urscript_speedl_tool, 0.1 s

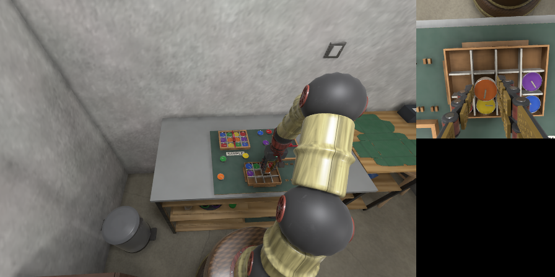R 316 869 508, 0 100 0, -100 0 -5, 35. Base. Camera 943, 0 77 63, 100 0 0

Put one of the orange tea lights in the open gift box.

speedl(in_tool([-0.003, 0.112, 0.028, 0.00, 0.00, 0.00]), a=5)
rq_move(192)
set_base([0.000, 0.000, 0.00])
